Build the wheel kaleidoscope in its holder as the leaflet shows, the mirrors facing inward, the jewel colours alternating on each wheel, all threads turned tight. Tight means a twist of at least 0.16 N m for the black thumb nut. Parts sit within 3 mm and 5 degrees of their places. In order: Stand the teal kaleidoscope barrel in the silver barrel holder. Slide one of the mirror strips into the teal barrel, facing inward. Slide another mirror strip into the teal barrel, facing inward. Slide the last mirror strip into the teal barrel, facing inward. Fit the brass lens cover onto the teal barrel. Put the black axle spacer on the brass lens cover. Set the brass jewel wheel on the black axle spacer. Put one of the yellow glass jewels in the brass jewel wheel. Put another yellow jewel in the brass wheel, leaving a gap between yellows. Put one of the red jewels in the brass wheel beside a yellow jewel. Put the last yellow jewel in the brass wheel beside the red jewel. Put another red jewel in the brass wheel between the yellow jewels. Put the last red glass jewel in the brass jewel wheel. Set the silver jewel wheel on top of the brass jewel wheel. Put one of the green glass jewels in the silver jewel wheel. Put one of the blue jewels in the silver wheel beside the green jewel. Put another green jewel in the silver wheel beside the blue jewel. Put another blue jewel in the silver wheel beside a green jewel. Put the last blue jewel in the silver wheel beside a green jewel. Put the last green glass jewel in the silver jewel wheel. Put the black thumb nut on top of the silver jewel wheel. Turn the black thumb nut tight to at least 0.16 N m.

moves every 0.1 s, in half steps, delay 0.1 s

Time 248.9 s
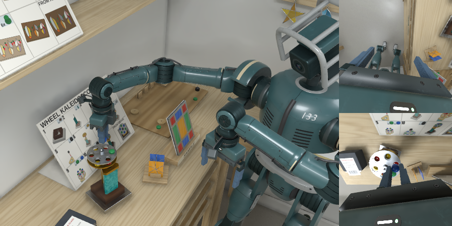C536 R458726513500600498527502596021e509685567 L553704453501600500431500573110e614665412

R502512500
R506524500
R507530498
R507530498
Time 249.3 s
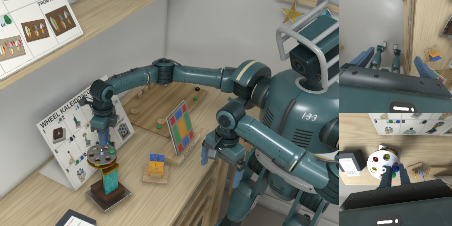C536 R459729513500600498527501596021e509686568 L553704453501600500431500573110e614665412

R504522499
R502514500
R500506500
R500502500
